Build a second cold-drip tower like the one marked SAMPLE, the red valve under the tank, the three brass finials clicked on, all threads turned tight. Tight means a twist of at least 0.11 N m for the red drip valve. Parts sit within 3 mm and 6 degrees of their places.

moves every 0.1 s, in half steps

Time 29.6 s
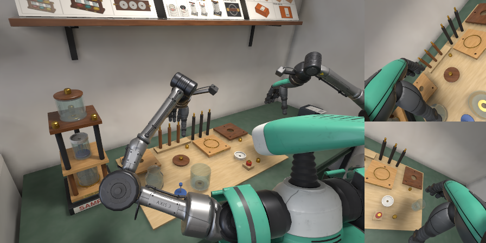C528 R600581448499600500478500597096t515488623i521606624m504606625r487607622l472604602e678577414 L501593423500600501523501403096t515512623i521394624m504394625r487393622l472396602e464599347

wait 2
Li501500500r500511501l500502501
Li502500500m501500500r500542494l502524507
Lm502500500r502564467l506554496
Li502500500r503553448l507562468
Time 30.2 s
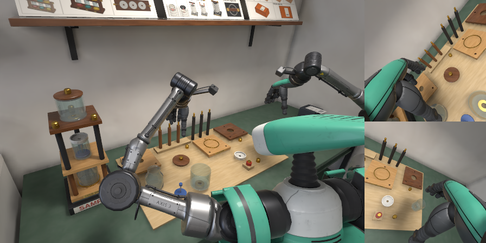C528 R600581448499600500478500597096t515488623i521606624m504606625r487607622l472604602e678577414 L501593423501600501523501403096t515512623i523395624m505394625r488435615l474421609e464599347

Lr502525453l504539454
Ll502513465
Ll501500485
Lr500499497l501500497
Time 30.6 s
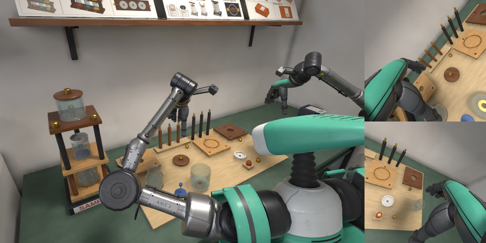C528 R600581448499600500478500597096t515488623i521606624m504606625r487607622l472604602e678577414 L501593423500600501523501403096t515512623i524395624m506394625r490460568l479461564e464599347

R501492498 L501492498r500500498l501500498
R500476494502500501500e492496512 L502476494502500501500l500500498e500494513
R501456492e488486517 L503456492e502482518
R501442492502500501500e485472514 L503442492502500501500l500500498e504470520
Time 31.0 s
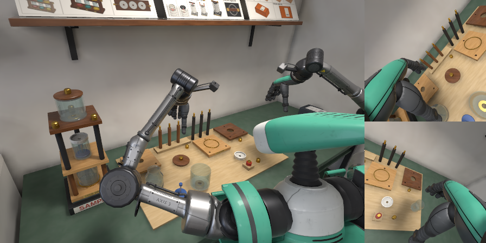C528 R600576448499600501478499597096t515488623i521606624m504606625r487607622l472604602e677576416 L501589422500600502523502403096t515512623i524395624m506394625r490460566l479461562e465597349

R502444494e487466508 L502442494e507464517
R501450498e491462501 L501450498e507462511
R499454502e495460496 L499454502l500500499e507462504
R499458502e496460494 L499458504e507464504
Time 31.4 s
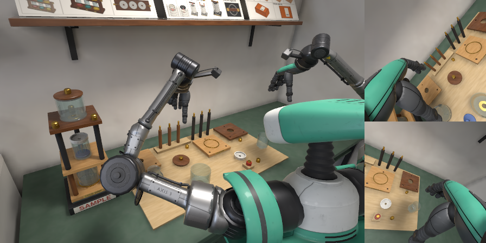C528 R600565447499600501478498597096t515488623i521606624m504606625r487607622l472604602e675568416 L501578421500600502523502403096t515512623i524395624m506394625r490460566l479461560e466589352

R499458502e495462496 L499458502e508466507
R499460504e495464496 L499460504e508468507
R499468504e497468497 L501468504e508474507
R500484506498500499500e501480498 L500484506498500499500e506486506
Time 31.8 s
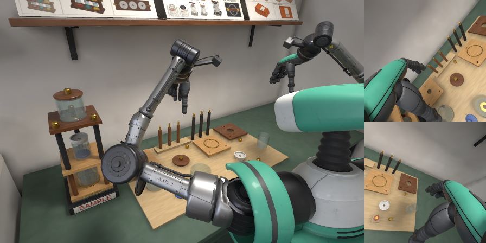C528 R600557447499600501478498597096t515488623i521606624m504606625r487607622l472604602e674561415 L501570422500600502523502403096t515512623i524395624m506394625r490460566l478461560e468583353

R500498506e499494502 L501498504e507498511
hold
hold
L500496500
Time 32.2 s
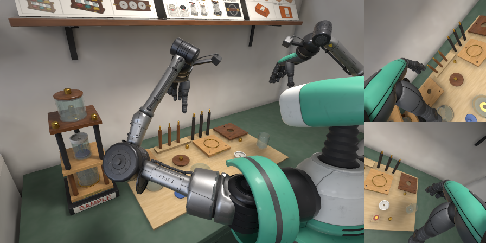C528 R600558449499600500478500597096t515488623i521606624m504606625r487607622l472604602e674561416 L501570423501600501523501403096t515512623i524395624m506394625r490460566l478461560e468583354

hold
hold
B502494507
B507482520
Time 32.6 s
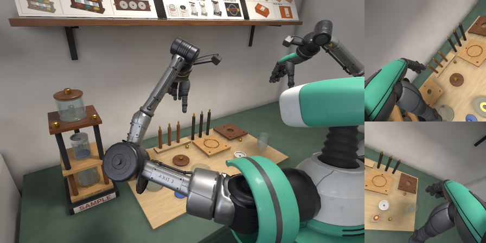C528 R600557448499600500477499597096t515488623i521606624m504606625r487607622l472604602e674560416 L501570422501600501523501403096t515512623i524395624m506394625r490460566l478461560e469583354

B513467536
B518455549
B522446559
B524441565
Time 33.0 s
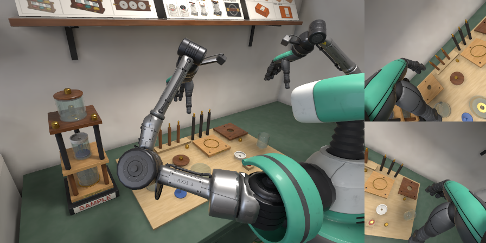C528 R599557457499600500467499595096t515488623i521606624m504606625r487607622l472604602e676560436 L503569421501600501533501406096t515512623i524395624m506394625r490460566l478461560e480583348

B524441565
B523445562
B520452553
B515463541
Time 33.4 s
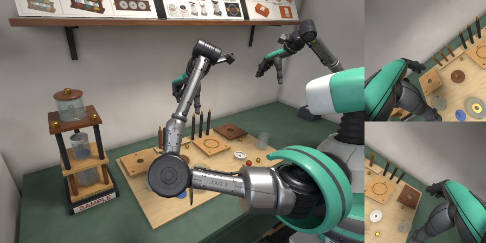C528 R596557472499600500450500587096t515488623i521606624m504606625r487607622l472604602e675560462 L508569418500600501550501414096t515512623i524395624m506394625r490460566l478461560e497583343

B509477525
hold
hold
hold
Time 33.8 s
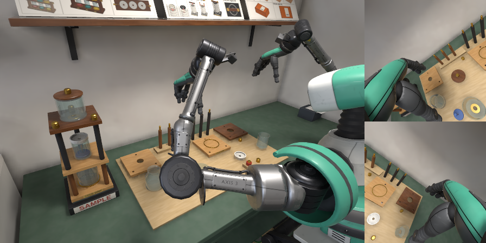C528 R594557475499600500446500584096t515488623i521606624m504606625r487607622l472604602e674560469 L509569418500600501554501416096t515512623i524395624m506394625r490460566l478461560e501583342

hold
hold
hold
hold
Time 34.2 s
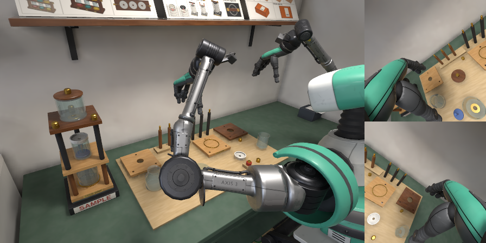C528 R594557475499600500446500584096t515488623i521606624m504606625r487607622l472604602e674560469 L509569418500600501554501416096t515512623i524395624m506394625r490460566l478461560e501583342

hold
hold
hold
R523506519500498500500e531500496 L480522502500498500500t500498500i500504501m500502500e500504470
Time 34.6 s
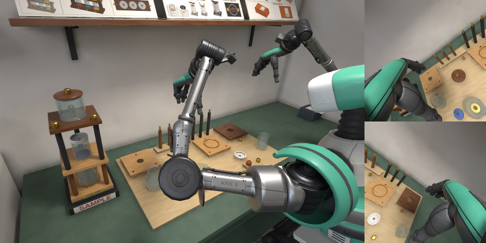C528 R594557475499600500446499584096t515488623i521606624m504606625r487607622l472604602e674560469 L509569417500600501554501416096t515512623i524395624m506394625r490460566l478461560e501583342

R545512535500496500500e565500489 L458546500500494500500t500493501i500510501m500507500e502508452
R569518551500494500500e587512486 L438572496500486500500t500489501i500514501m500512500e503520436
R580520557500494500500e584528489 L434584494500480500500t500485501i500512500m500512500e504526438
R589520560e578538489 L434596494500472500500i500504500m500511500e508524439
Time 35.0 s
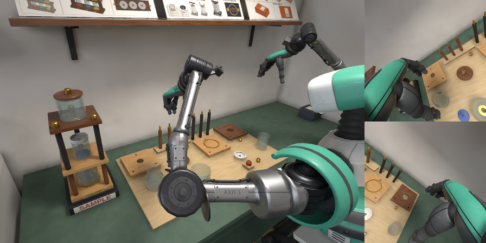C528 R605560484499600500443499582096t515488623i521606624m504606625r487607622l472604602e688563467 L498582417500600501561501421080t515501624i524409626m506405625r490460566l478461560e502586331

R592516557500500500500 L439598494502468501500t500495500i500503500m500505500
R599512549500506500500 L442600491501464503500t500498500i500501500m500501500
R603504538500512500500 L444602489499462502500t500494500i500505500m500502500r500499499l501499499
R606494524500520500500 L448604491500460500500t500499500i500501500r500499500l501500500
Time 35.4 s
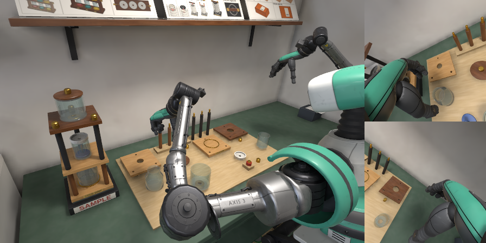C528 R625563494499600500446499584096t515488623i521606624m504606625r487607622l472604602e703570463 L486602416500600501578501437069t515495624i524411626m506410625r490460566l478461560e504590322

R602488510501524498500 L450606491500460500500t500496500i500501500
R587482498501524498500 L453608494500460500500t500502500i500499500r500500501
R565482491499522497500 L459604496499462502500t500502500
R535488491498514499500 L472592501499470502500
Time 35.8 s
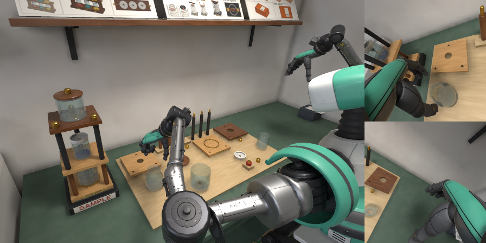C528 R642560495499600500460499592096t515488623i521606624m504606625r487607622l472604602e711573458 L477623414500600501592500460067t515493624i524412626m506412625r490460566l479461560e504593320

L483574500499482502500
L494544500502492501500
R500498500501500498500 L498516499
hold
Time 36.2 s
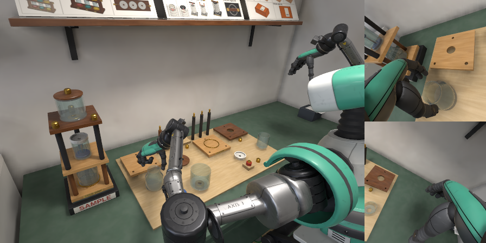C528 R644560494499600500462500593096t515488623i521606624m504606625r487607622l472604602e711572458 L475634414499600501595501468068t515494624i524412626m506412625r490460566l479461560e504595320

hold
hold
L501510498
L501520496
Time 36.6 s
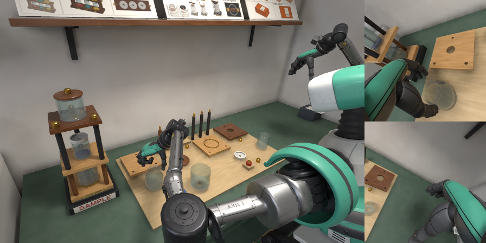C528 R644560494500600500463500593096t515488623i521606624m504606625r487607622l472604602e711572458 L475635414499600501595501468068t515494624i524412626m506412625r490460566l479461560e504595320

L501528496
L501526496
L501516498
L500506500
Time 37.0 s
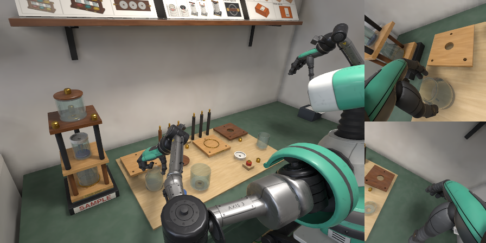C528 R644560494500600500463500593096t515488623i521606624m504606625r487607622l472604602e711572458 L475639414499600501595501468068t515494624i524412626m506412625r490460566l479461560e505595319

L500500500
Lt500498500i500502500m500503500
Lt500492500i500508500m500508500
Lt500488500i500511500m500512500
Lt500489500i500511500m500512500
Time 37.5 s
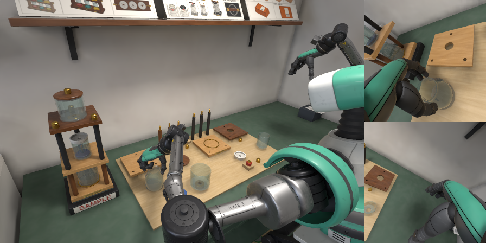C528 R644560494500600500463500593096t515488623i521606624m504606625r487607622l472604602e711572458 L475639414499600501595501468055t515488625i524419626m506419625r490460566l479461560e505596319

Lt500499500i500501500m501500500
Lt501492499i499504499m500503499r500500499l500500499
Lt502478495i499510498m500510497r500500497l500500497
Lt503465491i498517497m499517495l501500497
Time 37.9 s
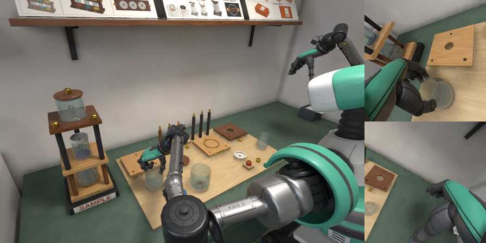C528 R644560494500600500463500593096t515488623i521606624m504606625r487607622l472604602e711572458 L475639414499600501595501468046t516483624i523423625m506423625r490460565l479461559e505596319

L501496503r500500497
L511480512500502500500t502466490i498520496m500519494r500500497l501499497
L522462527500506500500
L544456551500510500500t502467490i499519496m500518495r500500497
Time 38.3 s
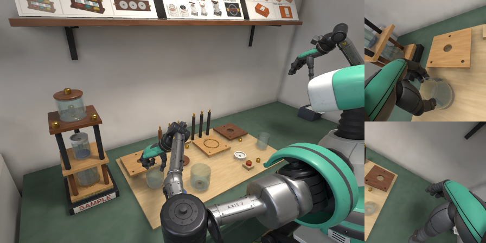C528 R644560494500600500463500593096t515488623i521606624m504606625r487607622l472604602e711572458 L477636416499600501594501467044t516482624i523424625m506424625r490460561l479460555e504596322

R500500500 L560460571499514502500t501469491i499517496m500517495r500500497l500500498
L570466585499518502500t501471492i499515497m500515496l500500498
L571468590500522500500t501474493i498514497m500514496r500499497l500500498e492514590
L568472591500526500500t501476494i498512498m499513497l500499498e497508590
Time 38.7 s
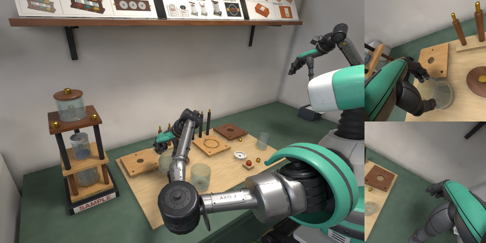C528 R644560494500600500463500593096t515488623i521606624m504606625r487607622l472604602e711572458 L488630430499600501591501458044t515483624i524425625m507424625r490460559l479460553e502600337

L566474590500528500500t502477495m499512497e502506587
L569482589500526500500t502477495i499511498r500499499e507508589
L576486587500522500500t502478495l500499499e514506589
L581494585500516500500r500499499e520506589
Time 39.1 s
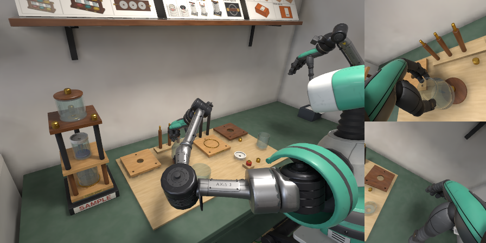C528 R644560494500600500463500593096t515488623i521606624m504606625r487607622l472604602e711573458 L503626450499600500581501441044t515483624i524424625m506424625r490459557l478459551e503602355

L582494581502512501500t501477495i499512498r499499499e525504587
L585498578502510501500t501475495i498513498m500513497r499499499e531504587
L588498577503508499500t501474494e536502586
L588498575501508498500r500499500e543498585
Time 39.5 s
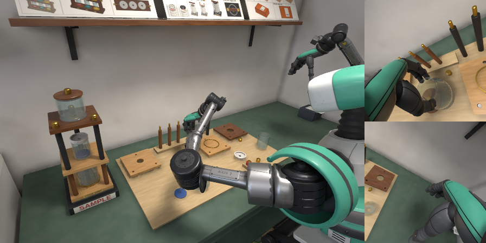C528 R644560494500600500463500593096t515488623i521606624m504606625r487607622l472604602e711572458 L520625466499600501576501435044t515483624i524425625m506424625r490458556l478458551e509602373

L588500575500506500500m500513496e548496582
L588502575502506501500e553494580
L585510572502506501500e555496574
L570518560502506501500
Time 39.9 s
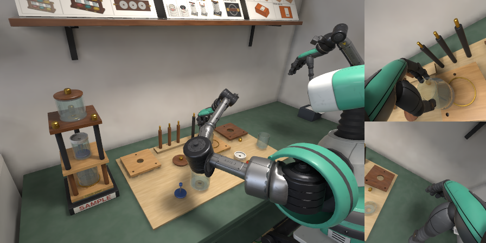C528 R644560494500600500463500593096t515488623i521606624m504606625r487607622l472604602e711573458 L535626480500600500573500432044t515483624i523425626m506424625r490457556l478458551e519601390

L551522543t502475494
L526516522
hold
hold
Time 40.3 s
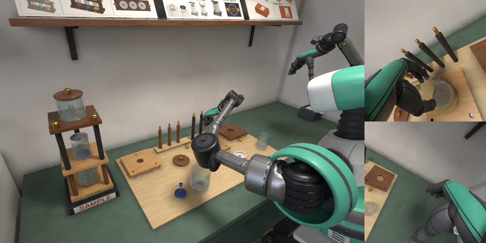C528 R644560494500600500462500593096t515488623i521606624m504606625r487607622l472604602e711573458 L544629488499600501572501431044t515483624i523425626m506424625r490457556l478458551e524602395

hold
hold
L503502499
L503508497503500499500
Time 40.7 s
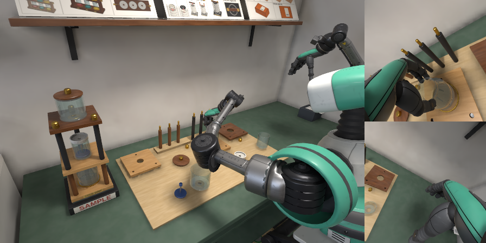C528 R644560494500600500463500593096t515488623i521606624m504606625r487607622l472604602e711573458 L544630487500600501572501431044t515483624i523425626m506424625r490457556l478458551e524602395

L503512497
L501512498
L498512499
L498512499
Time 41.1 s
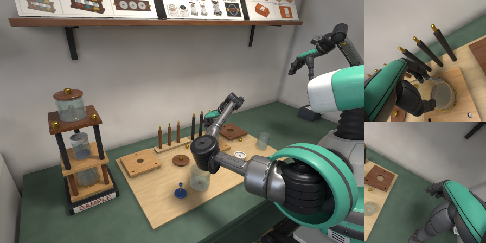C528 R644560494500600500463500593096t515488623i521606624m504606625r487607622l472604602e711573458 L544632487500600502572501431044t515483624i523425626m506424625r490457556l478458551e524604394

L501508498
L501502498
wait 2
Lt500487498i500506499m500506499
Lt499500500i500500501m500501500
Lt500501500i500499500m500499500
Lt500501500i500498500m500498500
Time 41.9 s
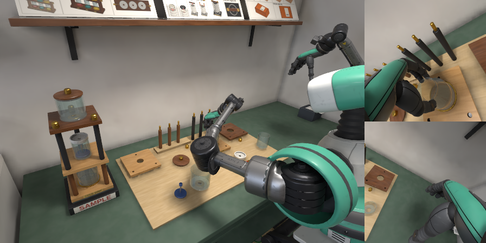C528 R644560494500600500463500593096t515488623i521606624m504606625r487607622l472604602e711573458 L544633487500600502572502431048t515485624i524423626m506422625r490457556l478458551e524604394

Lt500501500m500498500
Lt500502500i500497500m500497500
L500500500t500507500i500493500m500493500r500502503l500501503
Lt500506500m500495500r500503504
Lt500504500r500502506l501502506
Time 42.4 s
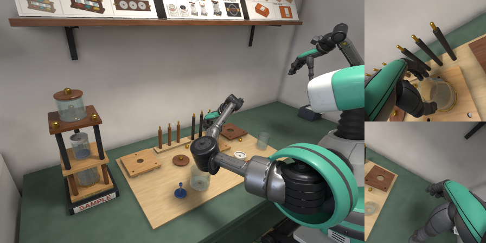C528 R644560494500600500463500593096t515488623i521606624m504606625r487607622l472604602e711573458 L544634487500600502572501431059t515490624i524417626m506416625r490459559l478459553e524604394

hold
L500486500t500499500l500500503
L498466499r500500502l500500502
L480450495t500493500i500505500m500506500r500500504l500500503
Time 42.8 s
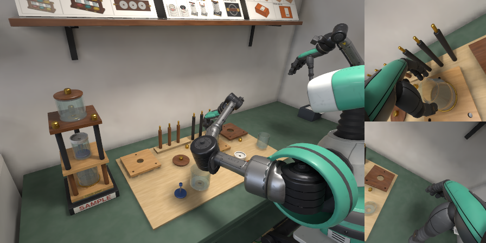C528 R644560494500600500463500593096t515488623i521606624m504606625r487607622l472604602e711573458 L544631487500600502572501431060t515491624i524415626m506416625r490460563l478460557e524603394

L449450489t500488500i500510500m500511500r500500503
L417458482502500501500t500488500i500511500m500512500e465478467
L399462480t500494500i500508500m500504500e459478458
L395466481501500503500t501492499i499505499m500504499r500500499l501500499
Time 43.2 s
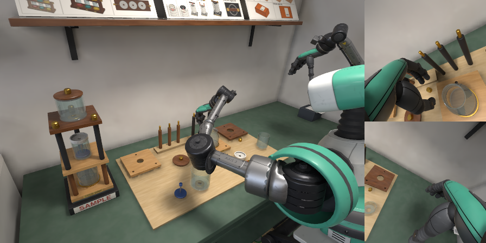C528 R644560494500600500463500593096t515488623i521606624m504606625r487607622l472604602e711572458 L530622484500600503572502431038t515479624i524426626m506427626r490460566l478461560e518599389

L393472484501500504500t500501500i500503500m500503500r500500501l501500500
L394472489502500505500t500497500i500503500m500504500r500500501
L391478492505500504500t500490498i500507499m500505499r500500499l500500499
L389482491503500503500t500499500i500502500m500501500r500500499l500501500
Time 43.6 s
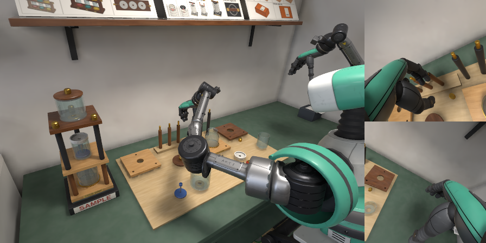C528 R644560494500600500463500593096t515488623i521606624m504606625r487607622l472604602e711572458 L509617482497600504572505431030t515475624i524431625m506431625r490460566l479461560e513597382

L388488489503500503500t500495499i500504499m500503499l500500499
L391490486t500504501i500498500m500499500r500500501l500500501e484486478
L391494484501500503500i500498500m500499500
L401502485
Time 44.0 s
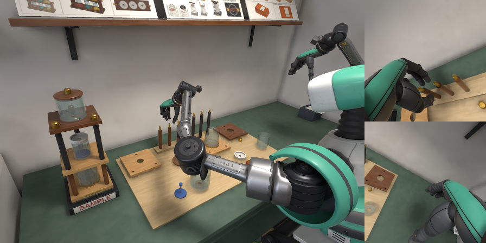C528 R644560494500600500463500593096t515488623i521606624m504606625r487607622l472604602e711572458 L486615479496600505572507431027t515474624i524432625m506432625r490460566l479461560e510595378

L424514488501500503500
L454520493
L480512497
hold
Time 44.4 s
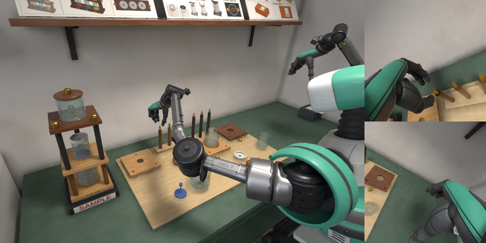C528 R644560494500600500463500593096t515488623i521606624m504606625r487607622l472604602e711572458 L475618477495600505572507431029t515475624i524431625m506431625r490460566l479461560e510595377

hold
L503500499
hold
L500502500
